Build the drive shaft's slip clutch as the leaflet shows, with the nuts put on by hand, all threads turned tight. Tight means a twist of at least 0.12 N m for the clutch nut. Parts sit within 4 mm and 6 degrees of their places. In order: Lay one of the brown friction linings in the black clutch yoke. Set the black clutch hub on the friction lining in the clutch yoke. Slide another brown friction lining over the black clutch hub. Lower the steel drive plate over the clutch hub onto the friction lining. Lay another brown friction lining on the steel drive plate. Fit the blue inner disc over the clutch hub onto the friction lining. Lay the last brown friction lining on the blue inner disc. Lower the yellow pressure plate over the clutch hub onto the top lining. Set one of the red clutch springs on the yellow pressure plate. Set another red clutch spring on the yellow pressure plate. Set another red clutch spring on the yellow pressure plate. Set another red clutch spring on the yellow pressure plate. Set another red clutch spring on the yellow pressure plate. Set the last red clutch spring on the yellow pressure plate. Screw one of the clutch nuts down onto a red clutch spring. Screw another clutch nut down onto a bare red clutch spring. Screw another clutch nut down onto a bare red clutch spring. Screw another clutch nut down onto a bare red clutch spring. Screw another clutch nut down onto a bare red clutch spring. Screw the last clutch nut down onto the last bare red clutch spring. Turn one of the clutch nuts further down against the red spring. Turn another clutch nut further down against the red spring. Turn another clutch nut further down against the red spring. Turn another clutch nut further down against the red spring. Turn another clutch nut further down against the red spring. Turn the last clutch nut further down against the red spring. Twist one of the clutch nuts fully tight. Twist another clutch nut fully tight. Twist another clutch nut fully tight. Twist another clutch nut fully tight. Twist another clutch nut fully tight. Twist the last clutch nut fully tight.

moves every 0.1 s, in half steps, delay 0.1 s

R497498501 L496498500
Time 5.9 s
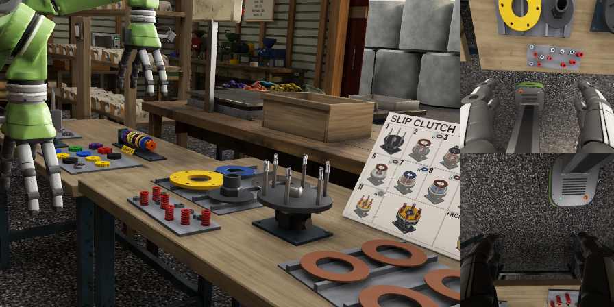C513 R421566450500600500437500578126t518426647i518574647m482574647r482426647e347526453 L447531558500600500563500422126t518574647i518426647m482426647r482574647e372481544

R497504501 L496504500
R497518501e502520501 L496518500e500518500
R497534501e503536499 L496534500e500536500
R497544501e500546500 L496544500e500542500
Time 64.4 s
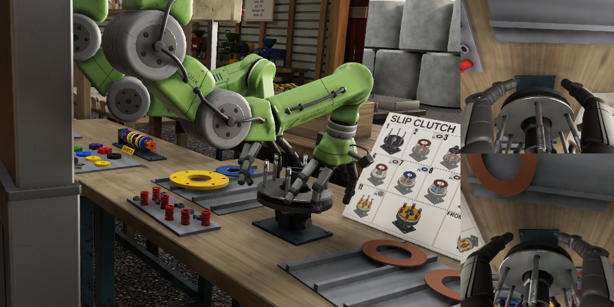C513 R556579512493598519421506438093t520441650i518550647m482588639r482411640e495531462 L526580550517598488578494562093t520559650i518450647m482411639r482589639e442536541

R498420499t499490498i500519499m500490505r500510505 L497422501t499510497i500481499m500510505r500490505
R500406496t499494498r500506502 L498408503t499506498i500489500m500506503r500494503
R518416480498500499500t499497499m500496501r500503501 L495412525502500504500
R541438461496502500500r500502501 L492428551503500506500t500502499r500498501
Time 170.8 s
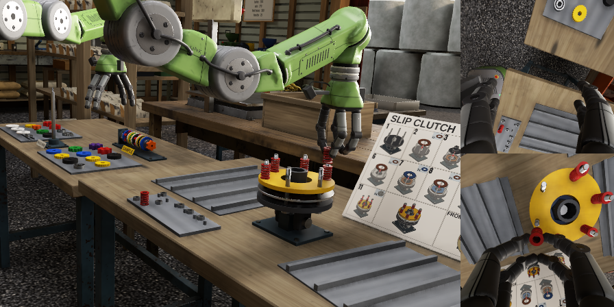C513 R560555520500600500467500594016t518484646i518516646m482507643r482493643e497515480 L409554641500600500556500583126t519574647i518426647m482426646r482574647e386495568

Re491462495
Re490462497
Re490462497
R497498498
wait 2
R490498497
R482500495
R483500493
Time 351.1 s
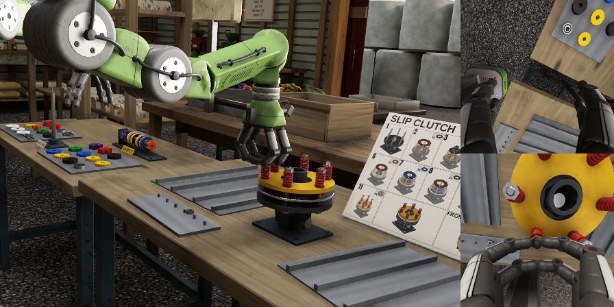C513 R519568527500600500554499416011t518486629i518514629m482506624r482494625e468517470 L392553646500600500546500589126t519574647i518426647m482426646r482574647e377495569

R494496515500614500500t500509496i500486493m500494499r500506498
R498496515502614501500t500507497i500490496m500498501r500502500
R501498514503612499500t500505498i500492497m500501501r500500501
R504500514501612498500t500503498i500494497m500503501r500498501
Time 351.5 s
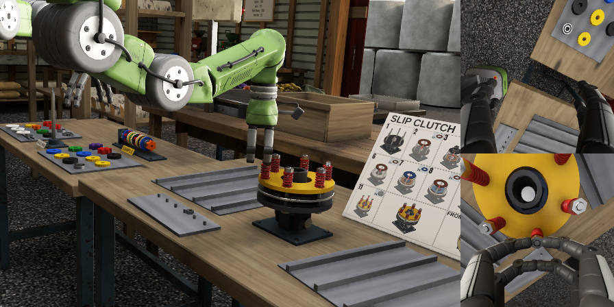C513 R519568530500600500473500404012t518486630i518514630m482506626r482493627e469520473 L392553646500600500546500589126t519574647i518426647m482426646r482574647e377495569

R507500511500614500500t500502499i500495498m500504502r500497502
R511500509500614500500i500496498m500504502r500496502
R513500505500614500500t500502499i500498499r500496502
R514500503500614500500m500503501
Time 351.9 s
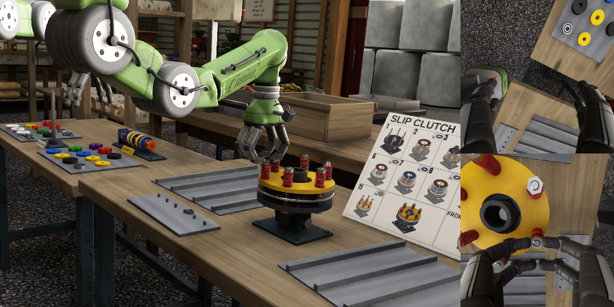C513 R521568533500600500410500457013t518485631i518514631m482510628r482490629e472523476 L392553646500600500546500589126t519574647i518426647m482426646r482574647e377495569

R516500500501614498500t500502499i500499499m500502501r500498501
R516498496501612498500m500502501
R516498493502612501500r500498500
R515500490502614501500t500501500i500499500m500501501
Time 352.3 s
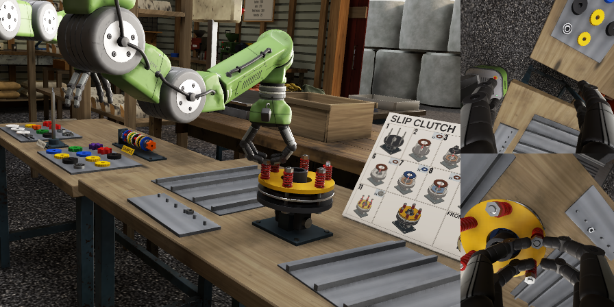C513 R525568533500600500408500539014t518485631i518515630m482512629r482488630e475526478 L392553646500600500546500589126t519574647i518426647m482426646r482574647e377495569

R512500486501614498500
R509498484501612498500t500502499i500498499
R505498482500612500500t500503499i500496499m500499500r500502500
R504500481500612500500m500498499
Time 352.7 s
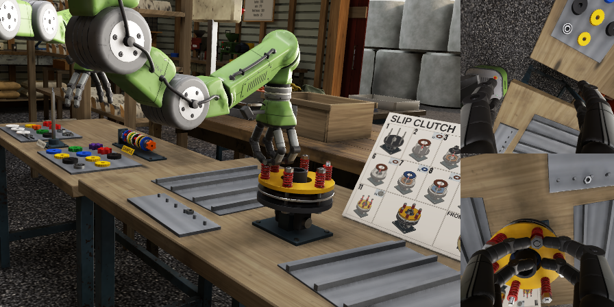C513 R527568530500600500469500595014t518485631i518515631m482513630r482487629e476528477 L392553646500600500546500589126t519574647i518426647m482426646r482574647e377495569

R499500481500614500500
R496498479500614500500
R492498482500612500500i500497499m500501500
R491500483501612498500t500501499i500497499r500499500
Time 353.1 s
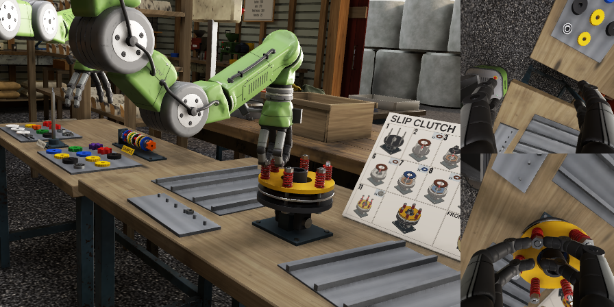C513 R527568527500600500550500586014t518486631i518515631m482511629r482489629e475532475 L392553646500600500546500589126t519574647i518426647m482426646r482574647e377495569

R487498486501612498500
R485498489500604500500i500498499
R491500492500566500500
R496498495500524500500r500499500
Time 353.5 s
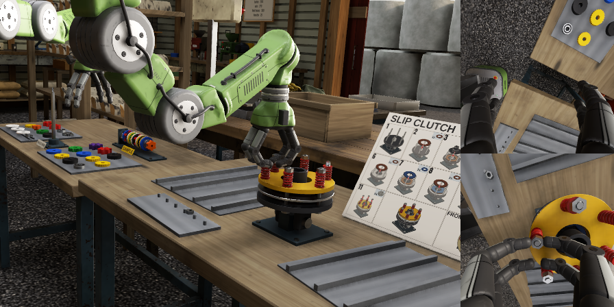C513 R525568525501600500594500533014t518485631i518516631m482512630r482488630e473534474 L392553646500600500546500589126t519574647i518426647m482426646r482574647e377495569

Rm500501501r500499501
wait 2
Ri499497499m500499500r500501500
hold
Ri499497499m500500499
Rr500499500
Ri499498499m500501500r500499500
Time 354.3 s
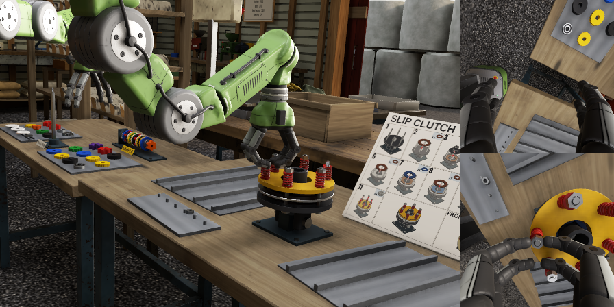C513 R525568525501600500595500532014t518485631i518516631m482513630r482487630e473534474 L392553646500600500546500589126t519574647i518426647m482426646r482574647e377495569

Ri499498499
Ri499497498m500499500r500501499
R499496497500498500500t500501500i500498500m500499500
R501496498500490500500t500499500i500500501m500500499r500500501
R504498500502464501500i500501500m500501500r500498501
R510498503502426501500t500498500i500502500m500503500r500497501
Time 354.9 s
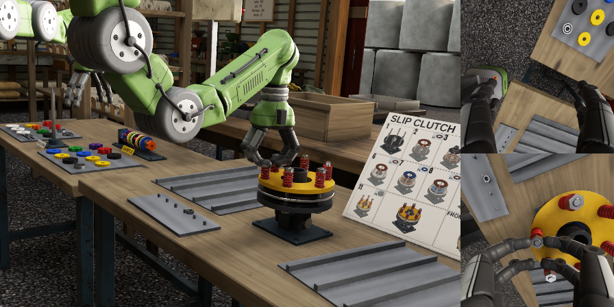C513 R525568525500600500590500543016t518484631i518516632m482512629r482487630e474533474 L392553646500600500546500589126t519574647i518426647m482426646r482574647e377495569

R512498507500400500500t500498500i500503499m500504500r500497500
R511498509500390500500t500497500i500503500r500496500
R507498511500390500500t500497500i500503500m500504501r500496500
R504498514500390500500i500501500
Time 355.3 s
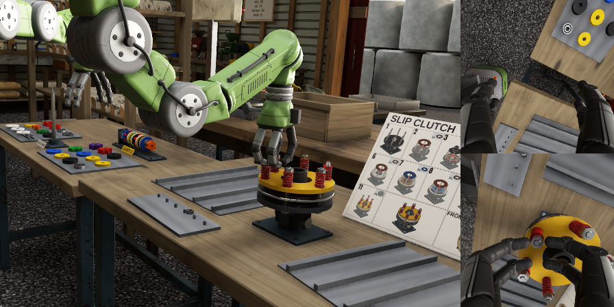C513 R527568527500600500533500594022t518481631i518519631m482516629r482483631e475530476 L392553646500600500546500589126t519574647i518426647m482426646r482574647e377495569

R500498516500390500500m500503501r500498500
R497498514500390500500
R493498512500390500500r500499500
R491498511500390500500m500501500
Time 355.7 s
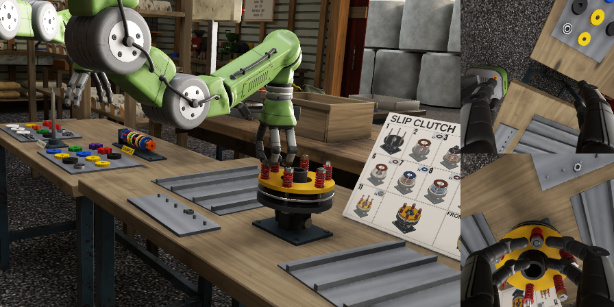C513 R527568531500600500453500588024t518480631i518520631m482519630r482481631e476527477 L392553646500600500546500589126t519574647i518426647m482426646r482574647e377495569

R490498510500390500500
R486498508500390500500
R484498504500392500500
R483498502500390500500
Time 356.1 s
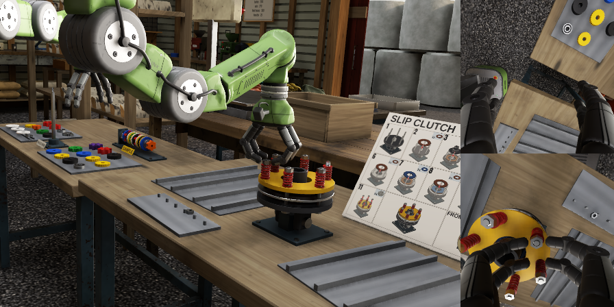C513 R524568533500600499403500525024t518480631i518520631m482520630r482480631e474524478 L392553646500600500546500589126t519574647i518426647m482426646r482574647e377495569

R483500497500390500500
R483498493500390500500
R484498491500390500500
R486500488499390502500
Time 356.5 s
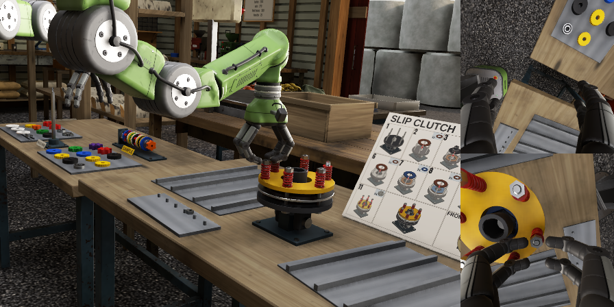C513 R521568533501600500416500446024t518480631i518520631m482520630r482480631e471522475 L392553646500600500546500589126t519574647i518426647m482426646r482574647e377495569

R488500484499390502500
R491498483500392500500
R494498483500392500500
R497498480500390500500
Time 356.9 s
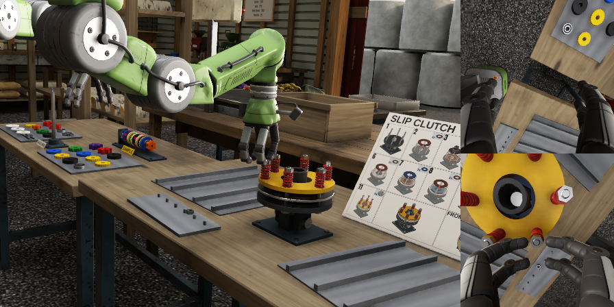C513 R519568530501600500483500401024t518480631i518520631m482520630r482480631e469519472 L392553646500600500546500589126t519574647i518426647m482426646r482574647e377495569

R502498480499390502500
R504500481499390502500
R507500483500390500500
R511500485500390500500
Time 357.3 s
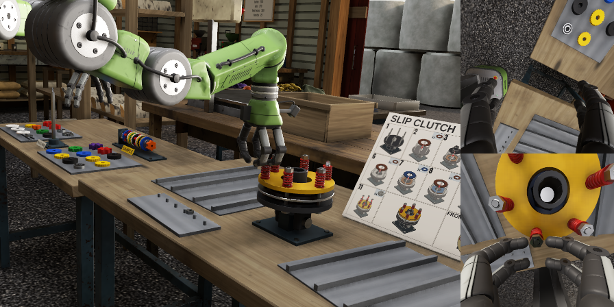C513 R520568526500600500561500421024t518480631i518520631m482520630r482480631e468516470 L392553646500600500546500589126t519574647i518426647m482426646r482574647e377495569

R509500489500414500500
R504498493500458500500
hold
hold
